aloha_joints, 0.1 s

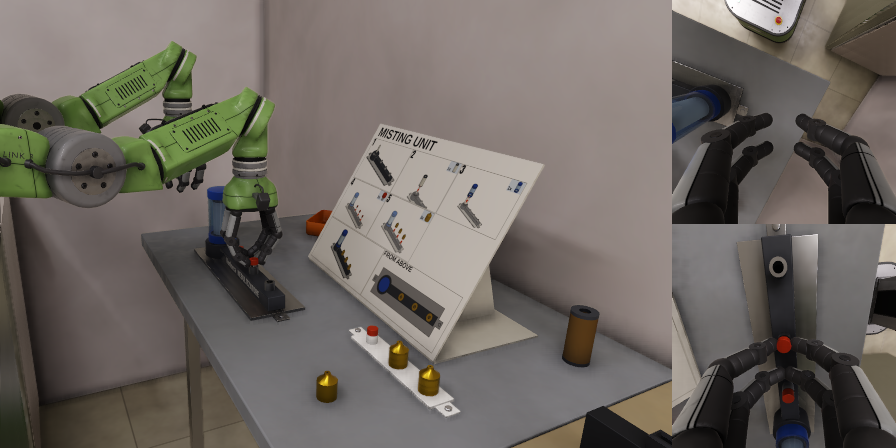R joints -23 2 63 40 49 -133 -105, 521 -7 59, 0 0 -100, -100 5 0, 11, tips 19 -13 146, 18 14 146, -18 7 144, -18 -5 144. L joints 15 -19 86 50 113 157 29, 472 302 130, 0 0 -100, -36 93 0, 25, tips 19 20 146, 18 -21 147, -18 -20 147, -18 20 146. Torso joints 736. Base. Camera 203 -899 418, 46 84 -30, 88 -47 4
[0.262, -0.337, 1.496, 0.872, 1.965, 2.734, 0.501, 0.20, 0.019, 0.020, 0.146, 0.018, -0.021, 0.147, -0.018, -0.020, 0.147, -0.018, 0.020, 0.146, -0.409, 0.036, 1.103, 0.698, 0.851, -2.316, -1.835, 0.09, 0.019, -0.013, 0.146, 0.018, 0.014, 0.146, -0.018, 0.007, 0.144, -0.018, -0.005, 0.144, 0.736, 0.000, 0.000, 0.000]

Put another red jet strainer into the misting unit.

[0.262, -0.338, 1.496, 0.872, 1.965, 2.734, 0.501, 0.20, 0.019, 0.020, 0.146, 0.018, -0.020, 0.147, -0.018, -0.020, 0.147, -0.018, 0.019, 0.147, -0.409, 0.033, 1.088, 0.707, 0.839, -2.299, -1.848, 0.00, 0.019, -0.004, 0.143, 0.018, 0.000, 0.141, -0.018, 0.000, 0.141, -0.018, 0.001, 0.141, 0.736, 0.000, 0.000, 0.000]
